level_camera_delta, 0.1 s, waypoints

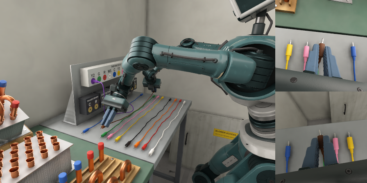R 119 349 1163, 23 71 66, 94 0 -33, 11. L -129 349 665, -39 71 -59, -83 1 55, 10. Base. Camera 1253, 1 30 96, 100 -2 0

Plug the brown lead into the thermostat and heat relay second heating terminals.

R530440470500475499489 L550430500500526500490 B500500500
